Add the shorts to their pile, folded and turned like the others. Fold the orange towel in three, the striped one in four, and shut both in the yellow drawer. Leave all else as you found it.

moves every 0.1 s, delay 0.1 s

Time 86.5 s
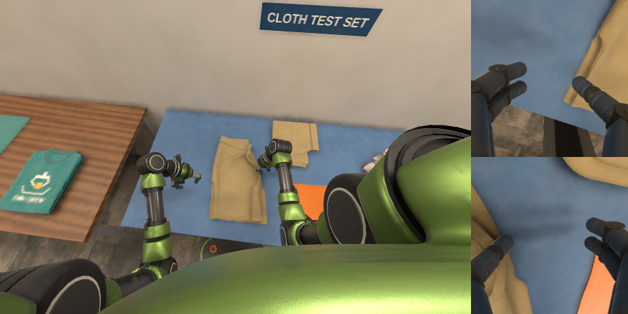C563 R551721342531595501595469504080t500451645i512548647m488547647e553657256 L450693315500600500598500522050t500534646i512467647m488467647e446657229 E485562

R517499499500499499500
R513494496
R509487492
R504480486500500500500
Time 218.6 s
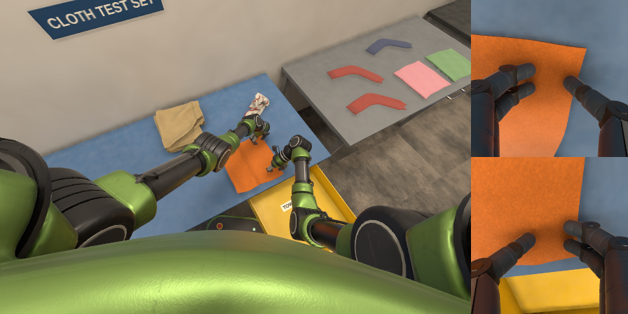C566 R555729336500600500592500539030t500476646i512523646m488523647e558653260 L534729382500600500589500545030t500524646i512477646m488477646e481625312 E505566

L499498498
hold
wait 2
R499500499
R499501499 L499500498
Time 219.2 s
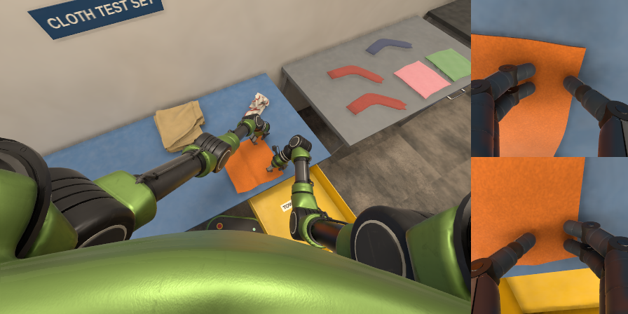C566 R555729336500600500592500539030t500476646i512523646m488523647e558653260 L534729382500600500589500545030t500524646i512477646m488477646e481626312 E505566

R499502499 L499501498
R499502499 L499502498
R499503499 L498501498
R500503499
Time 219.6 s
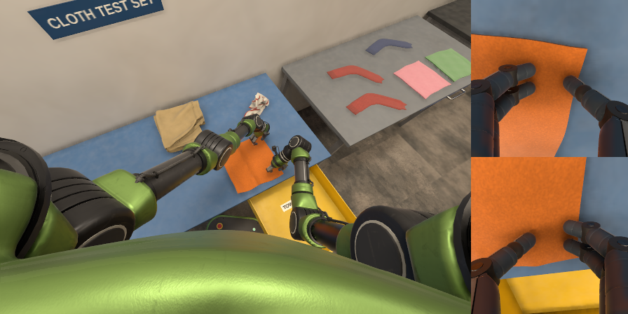C566 R554730336500600500592500539030t500476645i512523646m488523647e558653260 L534730382500600500589500545030t500524646i512477646m488477646e482623314 E505566

R500503499 L497500498
hold
hold
hold
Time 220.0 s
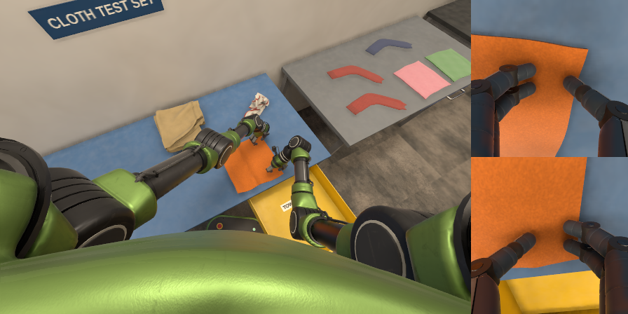C566 R555730336500600500592500539030t500476645i512523646m488522646e558653260 L534730382500600500589500545029t500524646i512477646m488478646e482623314 E505566

hold
R499501499t500504499i500498500m500498500 L498500498t500496499i500502500m500502500
R498501498t500512496i500491498m500491498 L497501497t500489496i500507498m500507498
R497502498t500522491i500484494m500483494 Lt500481493i500514496m500514496
R497502498t500528486i500477491m500477491 L496501497t500473487i500521492m500521492
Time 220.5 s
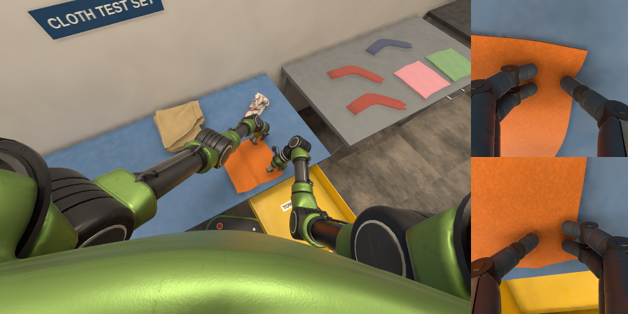C566 R554730336500600500592500539013t500486642i512517645m488516645e558653260 L534730382500600500589500545014t500514642i512483645m488484645e482623314 E505566

R497501498t500522488i500480492m500480492 L496500497t500477488i500520492m500520492
R497500498t500513494i500487496m500487496 L496499497t500487494i500513496m500513496
R496500498t500514494i500487496 L496499497t500489496i500511497m500511497
R496501497m500487495 L496500497t500490496i500509497m500509497
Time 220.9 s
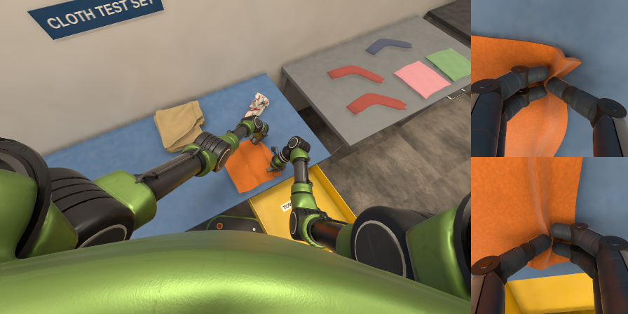C566 R553730336500600500592500539000t500493640i512509643m488509643e558653260 L533731381500600500589500545000t500506640i512491643m488492643e481626311 E505566

Rt500517491i500486494m500485493 L496501497t500485493i500513495m500513495
R497502497t500518491i500485494m500484493 L496501497t500487494i500512495m500512495
R497502497t500518490i500484493m500483493 L495501497t500483491i500515493m500515493
R496502497 L495502496t500482490i500517493m500516493
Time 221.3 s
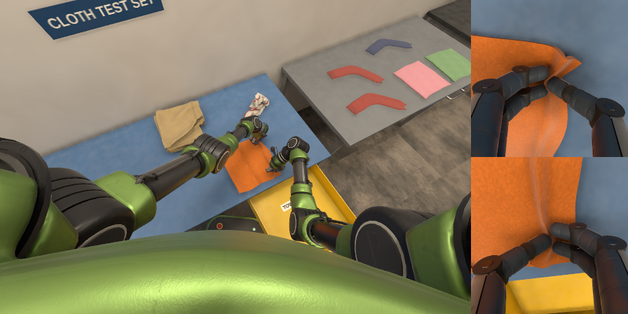C566 R553731336500600500592500539000t500493640i512509644m488510644e558653260 L532731381500600500589500545000t500505640i512491644m488492644e480627311 E505566

R496502497t500518490 L495501496
R496502497t500519490m500482492 L495501496m500516492
R496502497499500500500 L494501496t500481489i500517492m500516492
R496503497 L495502496
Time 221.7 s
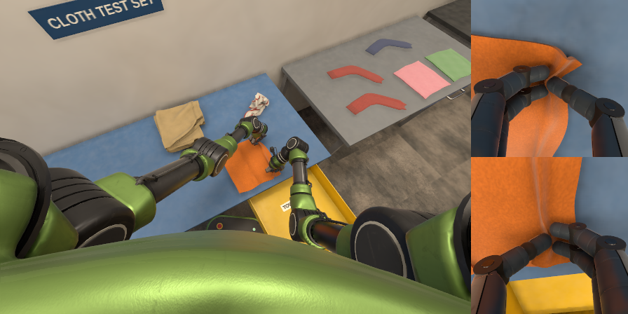C566 R552731336500600500592500539000t500494641i512509644m488510644e558653259 L532731381500600500589500545000t500506640i512492644m488493644e478629309 E505566

R496503497i500483492 L495502497
R497502497t500519489m500481491
hold
hold
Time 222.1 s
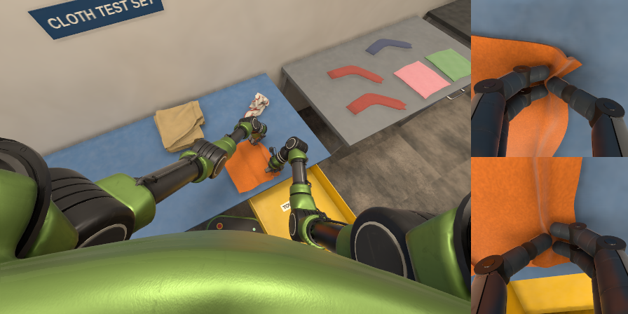C566 R551731335500600500592500539000t500494641i512509644m488510644e557653259 L531731381500600501589499545000t500506640i512492644m488493644e478630309 E505566

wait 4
R499498498 L498498497
R498494498 L497494497
R498490497 L497489497
R497485497 L496484497
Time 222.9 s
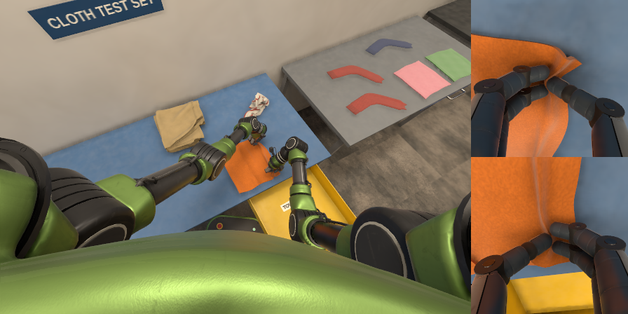C566 R551729335500600499592500539000t500494641i512509644m488509644e557653258 L530730380500600500589500545000t500505640i512491644m488493644e476632306 E505566

R496482497 L495481497
R495481497 L494480496m500517492
R493481496 L493480496
R492481495 L491481495
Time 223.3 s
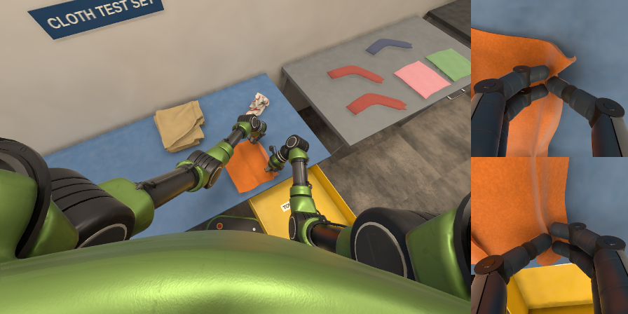C566 R550723334500600500592500539000t500494641i512509644m488509644e557653256 L529724379500600500589500545000t500506640i512491644m488493644e473637300 E505566

R489481494i500483492 L489480494
R487481493 L487480493
R485482492 L485482491
R484484491 L484484491
